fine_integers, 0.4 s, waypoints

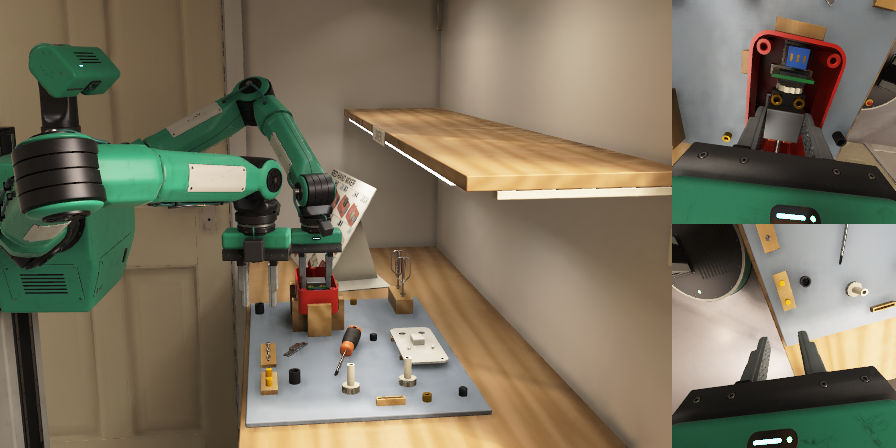R 468 -278 184, 0 1 -100, 100 -4 0, 36. L 556 99 100, -1 0 -100, -100 -9 1, 44. Base. Camera 595 -1499 577, 0 98 -21, 100 -1 -1
46771,-27797,18426,-22655,-21733,-95,3585,55616,9886,9995,23179,-21122,-141,4364,0,0,0

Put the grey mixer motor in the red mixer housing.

46760,-27783,18436,-22657,-21734,-93,3586,55612,9916,9410,23181,-21128,-142,3382,0,2,0
